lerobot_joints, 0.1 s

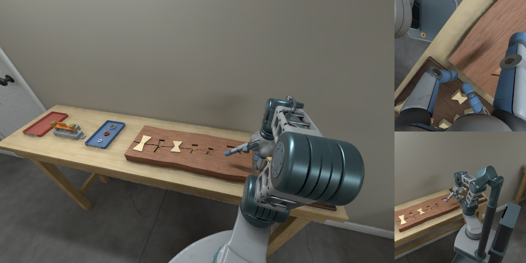R joints 46 -11 -25 139 -2 65 0, 346 -230 88, 2 0 -100, 84 -55 2, 21, tips 0 -20 158, 124 0 138, 0 19 157, -124 0 138. Torso joints 529. Base. Camera 19 137 647, 70 -23 -67, -31 -95 0
{"j1.pos": 45.8, "j2.pos": -11.4, "j3.pos": -24.7, "j4.pos": 138.8, "j5.pos": -1.5, "j6.pos": 65.0, "j7.pos": 0.1, "grip.pos": 13, "thumb_x.pos": 0.0, "thumb_y.pos": -20.2, "thumb_z.pos": 157.6, "index_x.pos": 123.9, "index_y.pos": 0.0, "index_z.pos": 138.3, "middle_x.pos": 0.0, "middle_y.pos": 19.4, "middle_z.pos": 157.2, "ring_x.pos": -123.8, "ring_y.pos": 0.0, "ring_z.pos": 138.3, "t1.pos": 528.9, "forward.pos": 0.0, "left.pos": 0.0, "turn_left.pos": 0.0}

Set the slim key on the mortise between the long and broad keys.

{"j1.pos": 53.6, "j2.pos": -10.6, "j3.pos": -24.8, "j4.pos": 138.9, "j5.pos": -0.3, "j6.pos": 65.4, "j7.pos": -8.1, "grip.pos": 13, "thumb_x.pos": 0.0, "thumb_y.pos": -19.8, "thumb_z.pos": 158.1, "index_x.pos": 123.7, "index_y.pos": 0.0, "index_z.pos": 138.3, "middle_x.pos": 0.0, "middle_y.pos": 19.6, "middle_z.pos": 157.6, "ring_x.pos": -123.7, "ring_y.pos": 0.0, "ring_z.pos": 138.4, "t1.pos": 528.9, "forward.pos": 0.0, "left.pos": 0.0, "turn_left.pos": 0.0}
